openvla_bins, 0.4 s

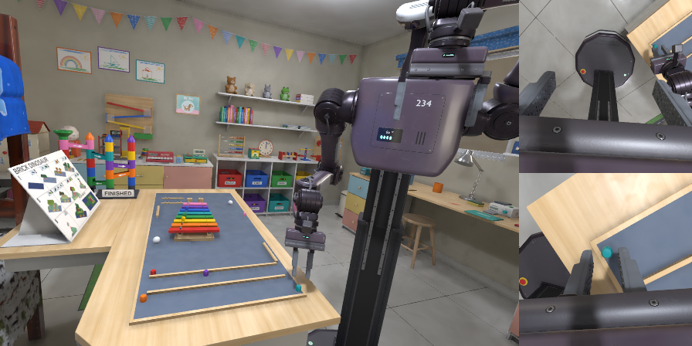R 120 288 730, -12 99 -6, -99 -11 8, 28. L 336 -109 492, -9 97 20, -90 -17 41, 110. Base. Camera 484, 10 -97 -20

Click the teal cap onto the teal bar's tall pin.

128 132 129 128 128 128 71 128 128 128 128 128 128 255 128 128 128
